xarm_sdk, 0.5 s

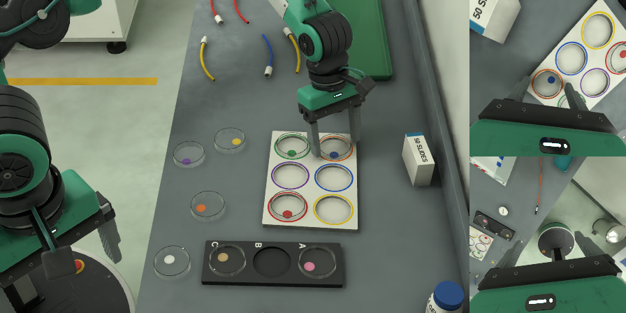R 577 25 1125, 0 0 -100, 0 -100 0, 110. L 452 601 849, 25 -7 -97, -26 -96 0, 74. Camera 999 -64 1685, -55 43 -71, 66 75 -6
right.set_servo_cartesian([577.5, 24.5, 1125.0, 179.9, 0.1, 0.0])
right.set_gripper_position(850)
left.set_servo_cartesian([451.7, 601.4, 849.0, -179.9, -14.7, -15.4])
left.set_gripper_position(573)

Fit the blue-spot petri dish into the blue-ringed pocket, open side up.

right.set_servo_cartesian([577.2, 24.4, 1125.1, 180.0, 0.1, 0.0])
left.set_servo_cartesian([450.9, 601.1, 846.6, -179.9, -14.7, -14.8])
left.set_gripper_position(426)
